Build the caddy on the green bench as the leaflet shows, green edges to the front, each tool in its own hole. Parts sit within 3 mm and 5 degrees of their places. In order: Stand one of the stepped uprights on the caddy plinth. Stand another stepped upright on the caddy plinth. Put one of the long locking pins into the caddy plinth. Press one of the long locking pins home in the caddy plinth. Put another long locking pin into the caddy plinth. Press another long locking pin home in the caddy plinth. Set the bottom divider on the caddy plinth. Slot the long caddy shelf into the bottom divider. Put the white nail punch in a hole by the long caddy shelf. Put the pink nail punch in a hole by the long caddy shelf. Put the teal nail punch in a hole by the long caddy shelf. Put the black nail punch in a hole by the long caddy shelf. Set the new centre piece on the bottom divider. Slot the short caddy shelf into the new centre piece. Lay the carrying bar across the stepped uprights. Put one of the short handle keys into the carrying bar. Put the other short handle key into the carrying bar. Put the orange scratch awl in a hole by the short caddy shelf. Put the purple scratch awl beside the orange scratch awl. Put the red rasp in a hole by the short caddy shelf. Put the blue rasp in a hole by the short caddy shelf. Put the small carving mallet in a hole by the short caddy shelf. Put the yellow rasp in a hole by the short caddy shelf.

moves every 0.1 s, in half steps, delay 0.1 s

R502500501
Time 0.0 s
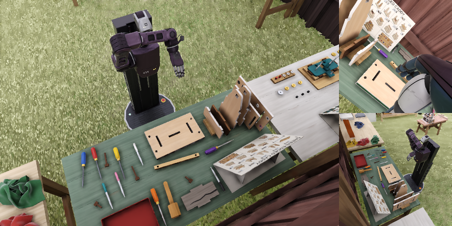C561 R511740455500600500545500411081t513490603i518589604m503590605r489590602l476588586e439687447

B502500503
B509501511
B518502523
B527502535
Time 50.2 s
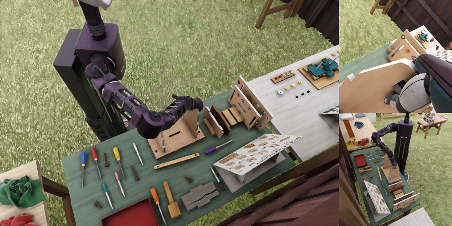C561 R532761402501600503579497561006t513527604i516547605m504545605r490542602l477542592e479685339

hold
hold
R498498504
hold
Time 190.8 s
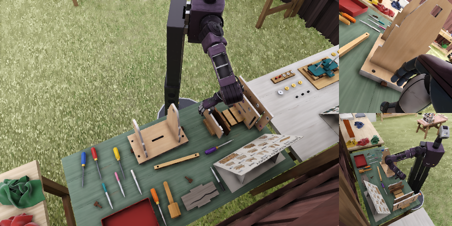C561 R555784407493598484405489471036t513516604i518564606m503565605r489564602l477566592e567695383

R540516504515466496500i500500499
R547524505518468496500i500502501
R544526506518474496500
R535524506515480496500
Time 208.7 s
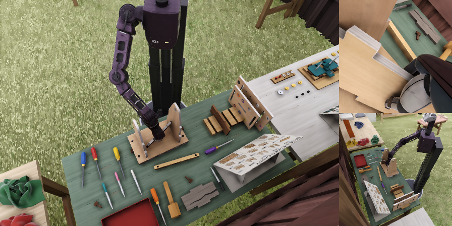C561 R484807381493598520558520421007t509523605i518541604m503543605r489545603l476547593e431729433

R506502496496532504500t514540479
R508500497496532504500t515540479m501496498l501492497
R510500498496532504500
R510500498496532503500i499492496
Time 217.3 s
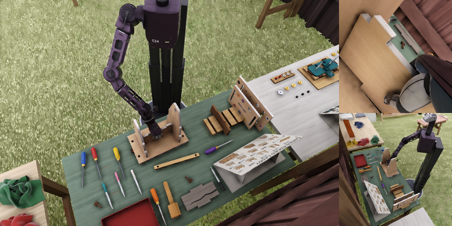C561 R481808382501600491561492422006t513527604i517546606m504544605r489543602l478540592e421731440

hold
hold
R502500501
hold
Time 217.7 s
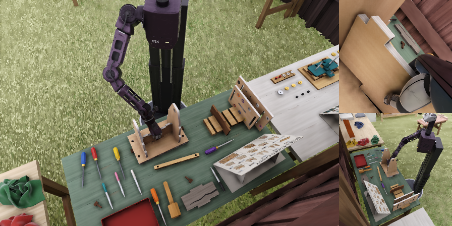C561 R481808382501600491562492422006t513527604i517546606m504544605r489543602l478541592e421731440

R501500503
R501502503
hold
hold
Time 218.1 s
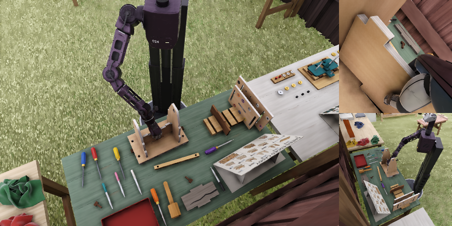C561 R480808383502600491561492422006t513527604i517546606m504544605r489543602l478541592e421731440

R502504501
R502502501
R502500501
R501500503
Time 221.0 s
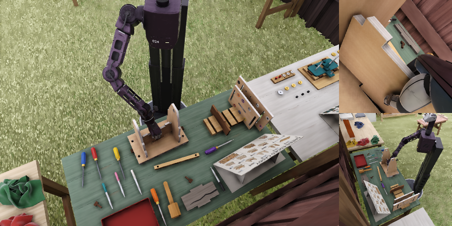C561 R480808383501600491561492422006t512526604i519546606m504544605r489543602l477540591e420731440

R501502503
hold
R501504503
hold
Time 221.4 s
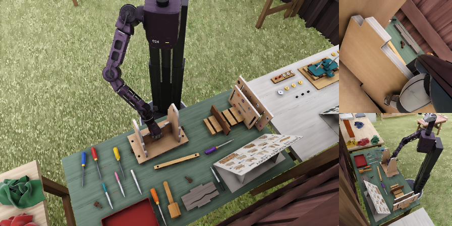C561 R480809383502600491561492421006t512526604i519546606m503544605r489543602l478540591e420732441

R500504500
Rt499535482
hold
R502504501
hold
R502502501
R503500504
R504498502
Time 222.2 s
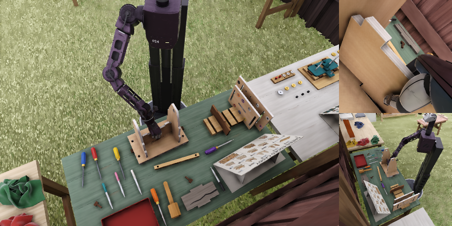C561 R480809383502600491561492422006t512526604i519545606m503544605r489542602l478540591e420732441

R502500501
R502502501
hold
R502504501
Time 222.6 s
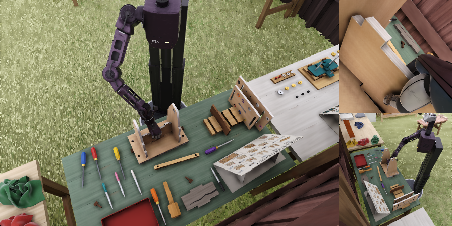C561 R480809383502600491561492422006t512526604i519545606m503544605r489542602l478540591e420732440

R504504502
R505500503
Rt500535482i497480490l500499500
R504502502
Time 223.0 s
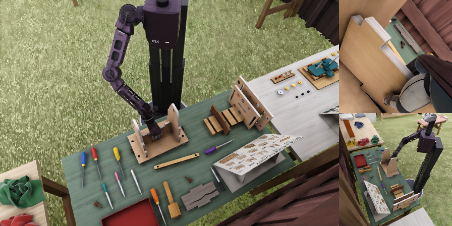C561 R480809383501600491561492421006t512526604i519545606m503544605r489542602l478540591e421732441

hold
R502504501
hold
R506500501
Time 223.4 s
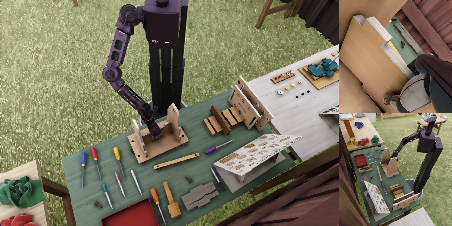C561 R480809383501600491561492422006t512526604i518545606m503544605r489542602l477540591e421732440

R508498502
R507500499
R505498498
R505496498
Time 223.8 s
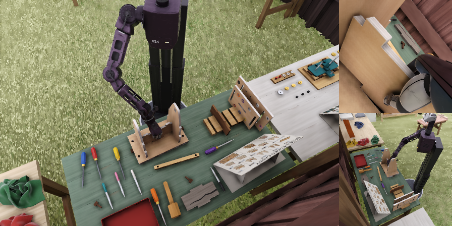C561 R481808383501600491561492422006t512526604i518545606m503544605r489542602l477540591e421732440

R505498498
R504496497
R501496498
R500498500
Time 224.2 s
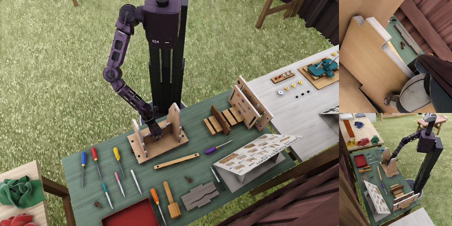C561 R481808382501600491562492422006t512526604i518545606m503544605r489542602l477540591e421731440

R500502500i498479489l502498499
R502504501
R502504501
R501504503
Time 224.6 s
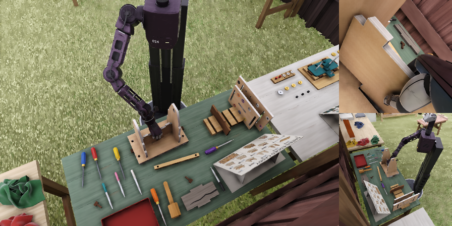C561 R481808382502600491562492422006t512526604i518545606m503544605r489543602l477540591e421731440

R503504504
hold
R500500500
R497500501
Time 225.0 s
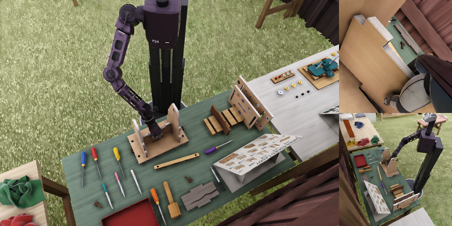C561 R481808382502600491561492422006t512526604i518545606m503544605r489543602l477540591e421732440

hold
R497498501
R497498501
R500500500t501535482i498480490m501493497l501498499
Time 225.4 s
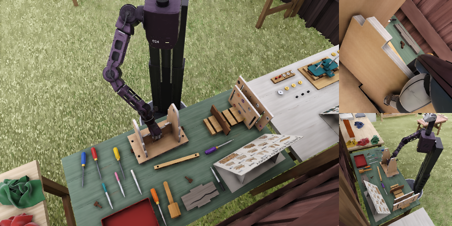C561 R480808382502600491562492422006t512526604i518545606m503544605r489543602l478540591e421731440

R500502500
R500504500
hold
R502504501
R500502500
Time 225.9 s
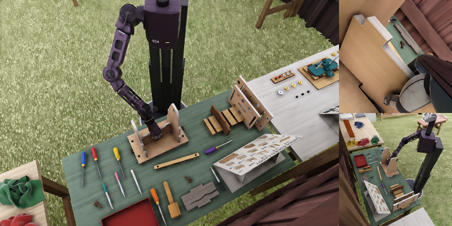C561 R480808382502600491562492422006t513526604i518545606m504544605r489543602l477540591e421731440

R497500501
hold
R497498501
R496498503
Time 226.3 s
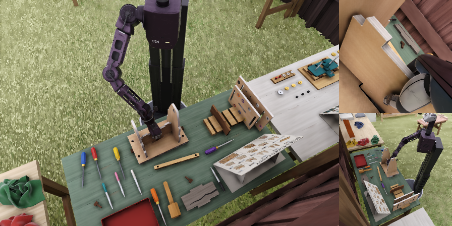C561 R480808382502600491562492422006t513526604i518545606m504544605r489543602l477540591e420731440

R499498502
R502502501
R502504501
R502504501
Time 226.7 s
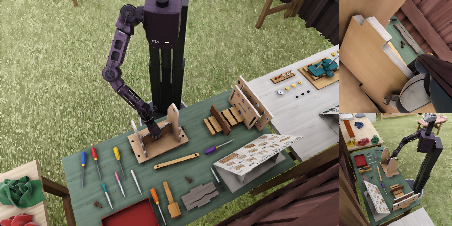C561 R480808382502600491562492422006t513526604i518545606m504544605r489543602l477540591e420731440

R500504500
R497504501
R498502504
R499500502t502535481i498479489
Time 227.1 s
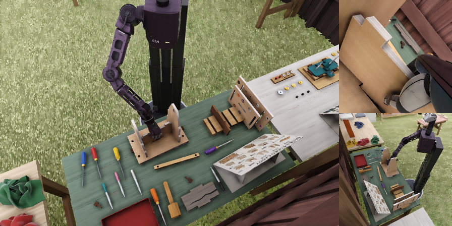C561 R480808383502600491562492422006t513526604i518545606m504544605r489543602l478540591e420732441

hold
R502502501
R502504501
R502504501
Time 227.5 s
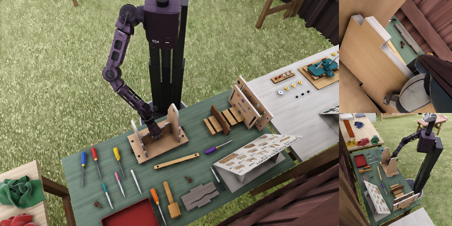C561 R480809383501600491562492422006t513526604i518545606m504544605r489543602l478540591e420732441

hold
R500502504
R503502504
hold
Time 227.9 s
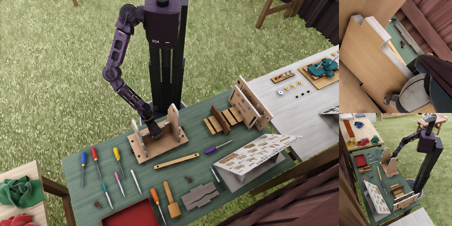C561 R480809383501600491562492422006t513526604i518545606m504544605r489542602l478540591e420732441

hold
hold
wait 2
R504498504
hold
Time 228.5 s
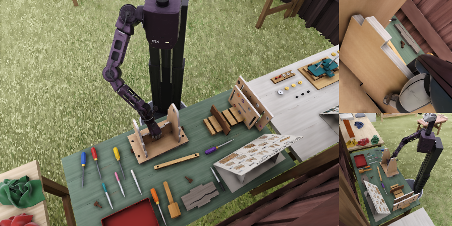C561 R480809383501600491561492422006t513526604i518546606m504544605r489542602l478540591e420732441

R505500503
R504502502
hold
R504504502
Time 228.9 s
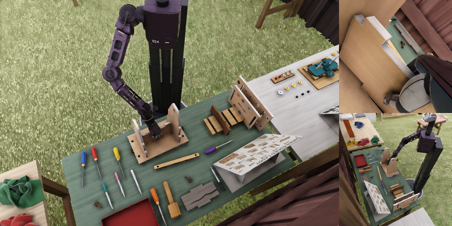C561 R480809383501600491561492421006t514526604i518546606m504544605r490542602l478539591e420732441

R503504504
R504500504
R504500500
hold
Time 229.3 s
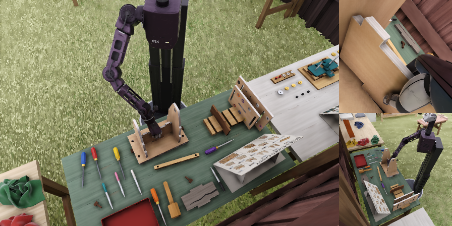C561 R480809383501600491561492421006t514526604i518546606m504544605r490542602l478539591e420732441

R504502500
hold
R502504501
R504502502
R505500503
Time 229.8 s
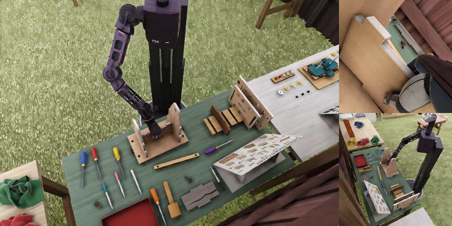C561 R481809383501600491561492422006t514526604i518546606m504544605r490542602l478539591e421732441

hold
R504502500
hold
R504502502
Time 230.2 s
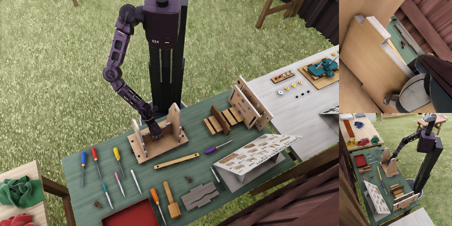C561 R481809383501600491561492421006t514526604i518546606m504544605r490542602l478539591e421732441

hold
R504500500
R506498501
R504500500
hold
R504502502
R504504502
hold
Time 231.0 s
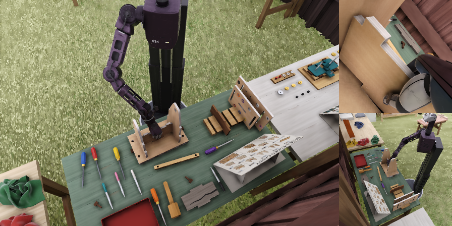C561 R481809383501600491561492422006t514526604i518546606m504544605r490542602l478539591e421732441

R505502498
R504500500
hold
R502502501
hold
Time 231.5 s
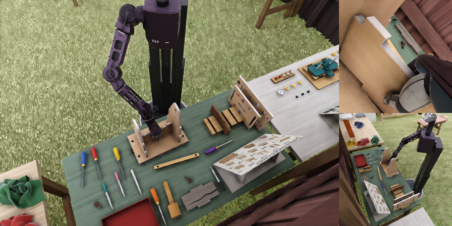C561 R481809383501600491562492422006t514526604i518546606m504544605r490542602l478539591e421732441

hold
R504502500
R505500498
R504498496
R505498494
R504496497
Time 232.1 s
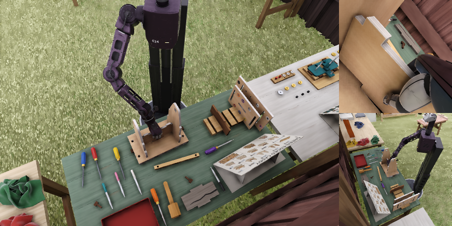C561 R481808382501600491561492422006t514526604i518546606m504544605r490542602l478540591e421732440

R503498504
R502502505
hold
R501504503
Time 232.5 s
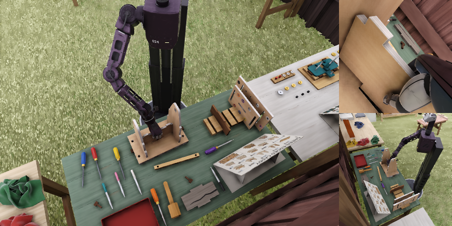C561 R481808382501600491561492422006t514527604i518546606m504544605r490542602l478540591e421732440

hold
R504502500
R502498501
R499500502
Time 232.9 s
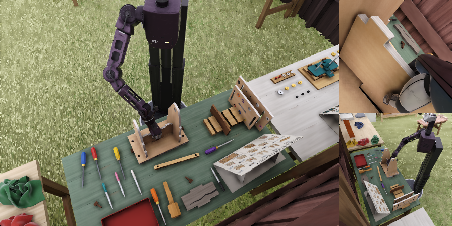C561 R481808382502600491561492422006t514527604i518546606m504544605r490542602l478540591e421732440

R499502502
hold
R502504501
hold
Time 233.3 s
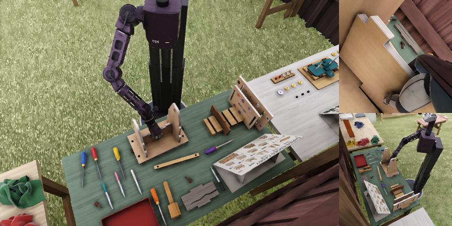C561 R481809382502600491562492422006t514527604i518546606m504544605r490542602l478540591e421732440

R499502497
R497500496t501535481m500493496r501497499l502499499
hold
R498498499
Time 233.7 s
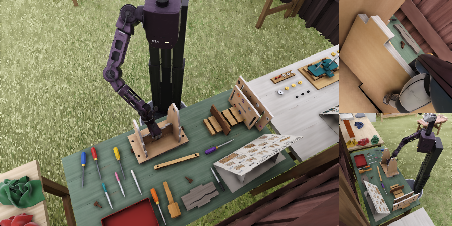C561 R480808382502600491562492422006t514527604i518546606m504544605r490542602l478540591e421732440

R497498501
R497498501
R497496501
R500496500
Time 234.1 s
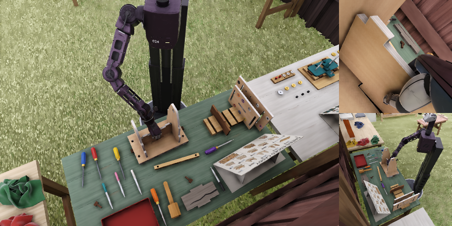C561 R480808382502600491562492422006t514527604i518546606m504545605r490543602l478540591e420731440

R503498499
hold
hold
Rl501499500
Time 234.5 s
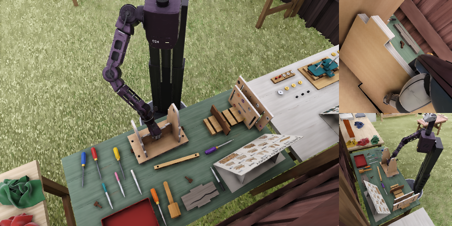C561 R480808382501600491562492422006t514527604i518546606m504545605r490543602l478540591e420731440

hold
hold
R502494501
R502492501
